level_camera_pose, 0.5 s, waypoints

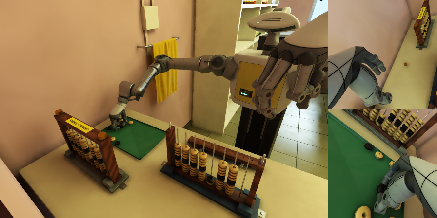R -285 570 808, 0 100 0, -58 0 -81, 10, tips 17 31 122, 18 69 123, 7 47 77, -11 43 69. L 193 144 249, 0 100 0, 97 0 26, 54, tips 13 -16 134, 26 -86 135, 6 -86 135, -11 -44 71. Base. Camera 577, -3 49 87, 100 6 0
R429642452500600500442500419010t500500500i500500500m500500500r500500500 L548536312500600500597500526054t500500500i500500500m500500500r500500500 B500500500

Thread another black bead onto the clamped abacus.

R439629444500600500442500419000t500505499i501496499m500500495r500501495 Lt500501500
